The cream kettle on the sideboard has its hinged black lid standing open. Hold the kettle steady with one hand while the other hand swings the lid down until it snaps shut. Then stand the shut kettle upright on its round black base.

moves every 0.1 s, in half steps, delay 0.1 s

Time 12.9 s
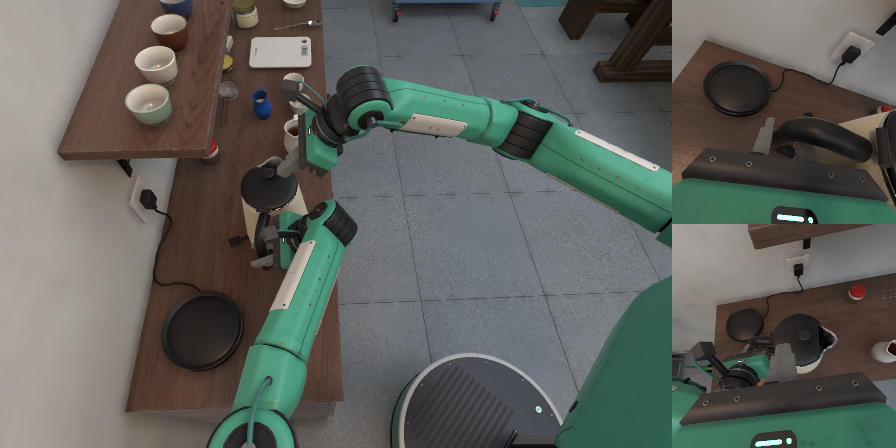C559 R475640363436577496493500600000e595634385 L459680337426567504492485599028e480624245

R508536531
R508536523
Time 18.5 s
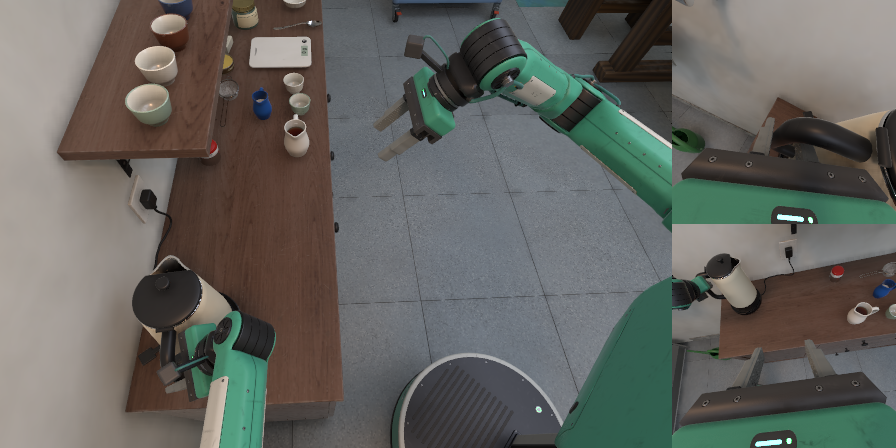C559 R519623367436577496494500600061e625633403 L427681276427567484468488594028e478622195

hold
R506498500 L507490502
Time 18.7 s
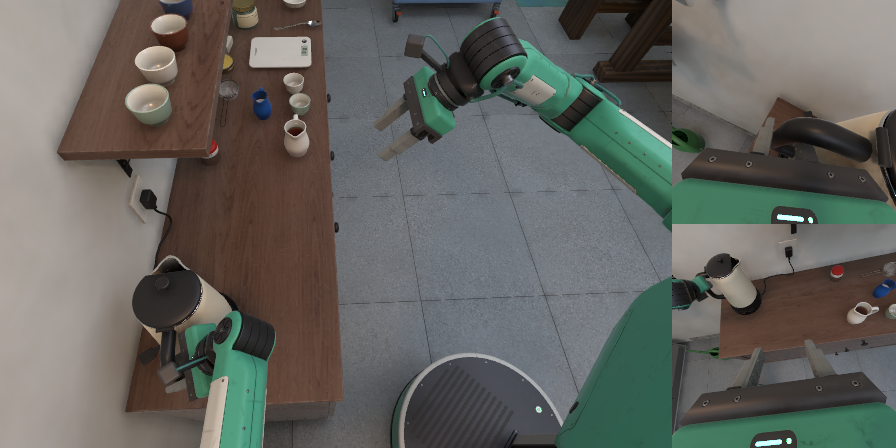C559 R520623367436577496494500600061e624633403 L427681276427567484468488594028e478622195

L507496502
L507502502
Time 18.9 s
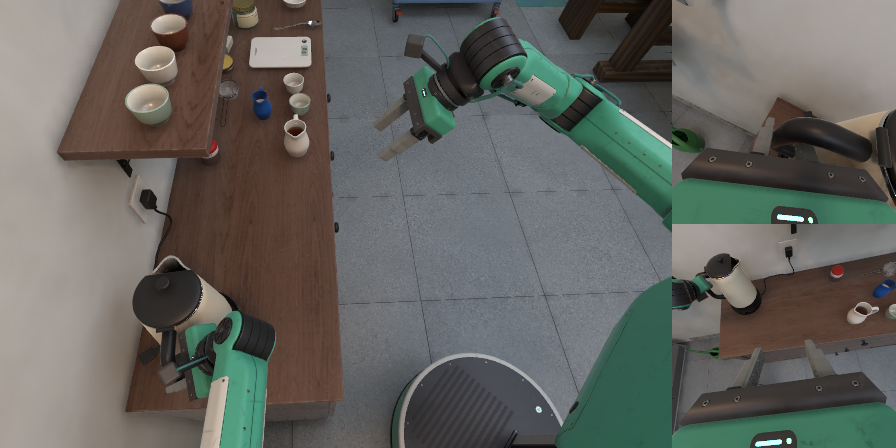C559 R520623367436577496494500600061e625633403 L427682276427567484468488594028e478622195

L507510502
L507514502
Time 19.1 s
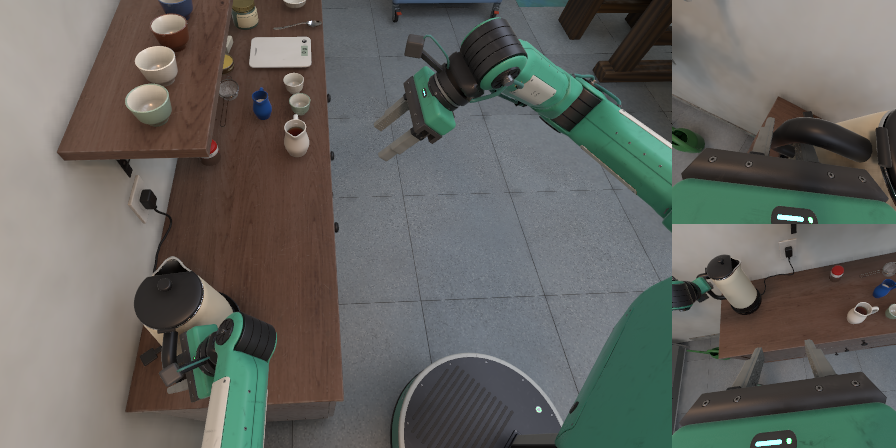C559 R520623367436577496494500600061e625633403 L428684276427567484468488594028e478623195

L507514502508500500500
L506510503
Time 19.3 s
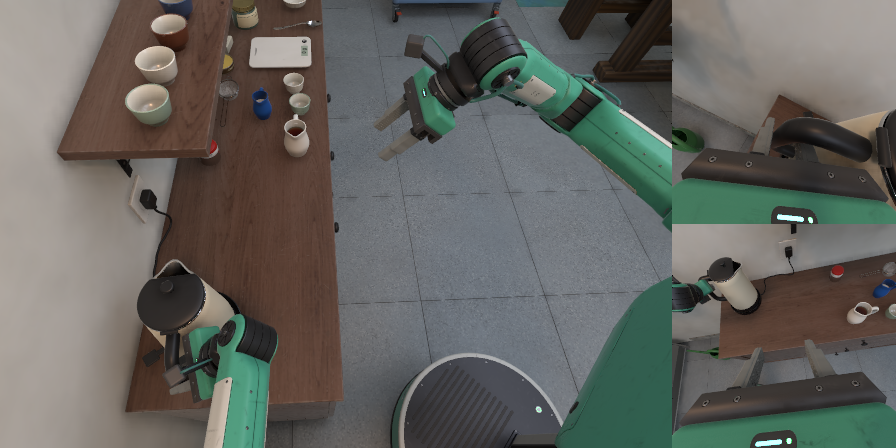C559 R520623367436577496494500600061e625633403 L428686276428567484468489594028e478624195

L506504503507500502500
L506500500504500502500
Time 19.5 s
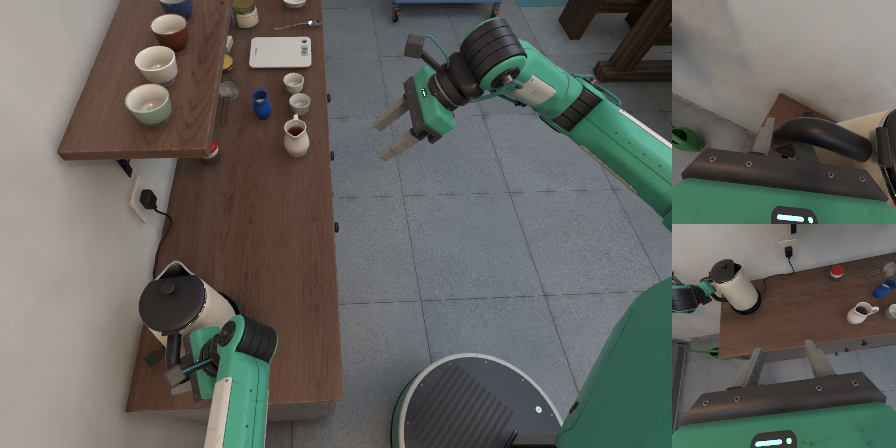C559 R520623367436577496494500600061e625633403 L428688276428567484468488594028e478624196

hold
hold
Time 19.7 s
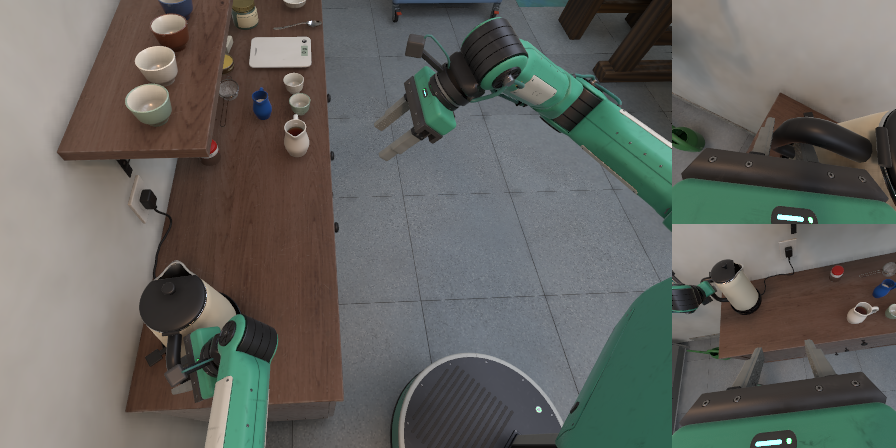C559 R520623367436577496494500600061e625633403 L428688276428567483468489594028e478624196

hold
R503498500 L503504500496500498525
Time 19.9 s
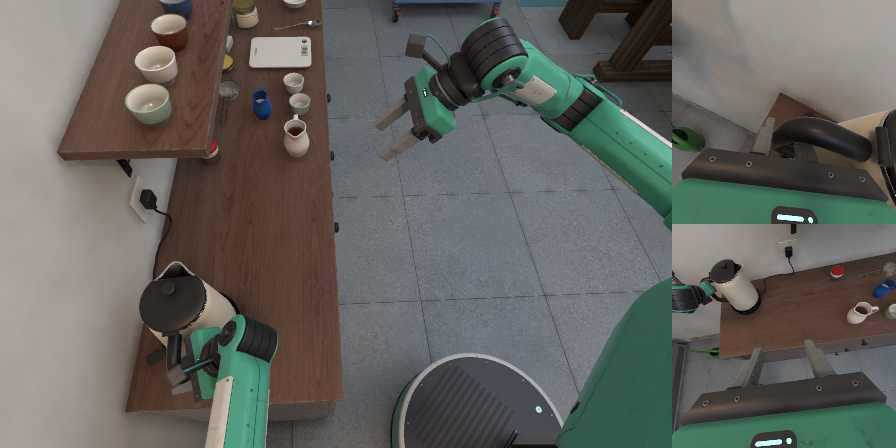C559 R520623367436577496494500600061e624633403 L428688276428567483468489594028e478624196

L504502502
L507498504
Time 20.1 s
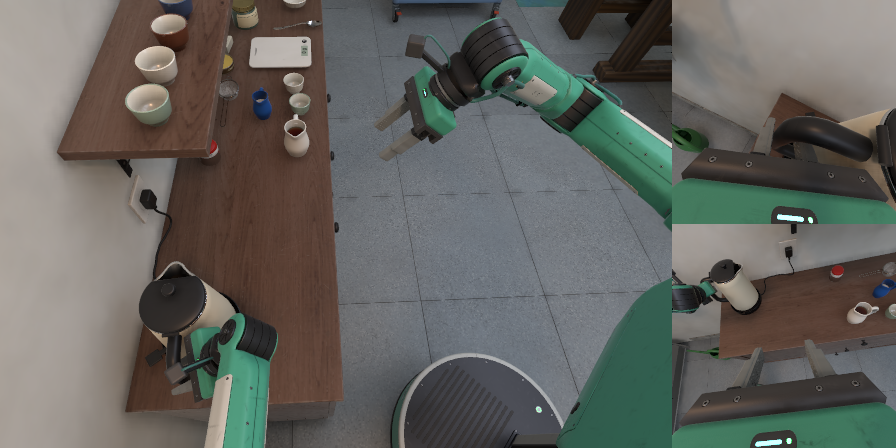C559 R520623367436577496494500600061e624633403 L428688276429567480467493594026e477624198

L510496505
L515490505
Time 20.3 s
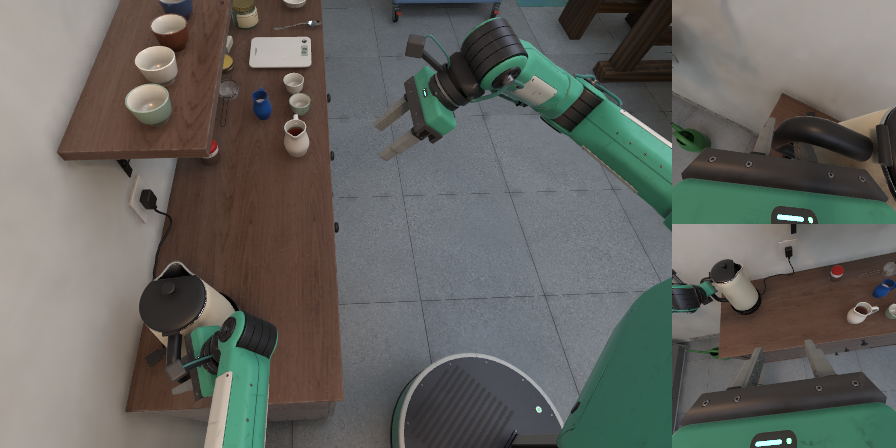C559 R520623367436577496494500600061e624633403 L428688276429567480467493594026e477624198

L520484506
L530474505
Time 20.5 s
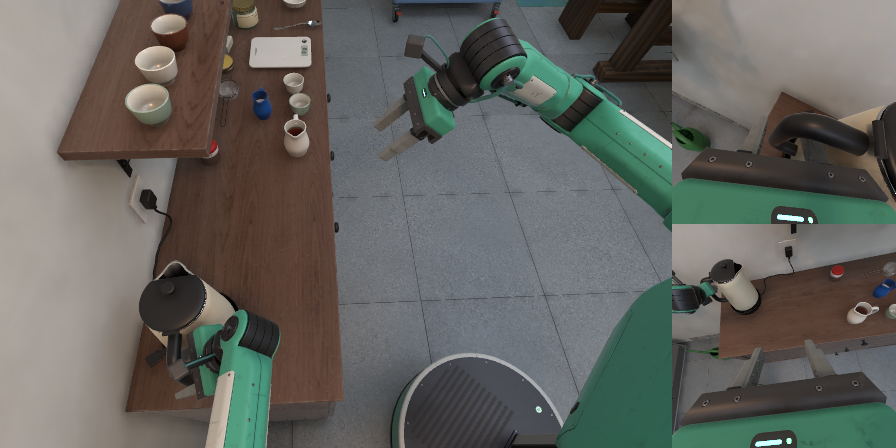C559 R520623367436577496494500600061e624633403 L430686277428567481467491594053e478624197

L539464510e498484504
L549450511e497478508
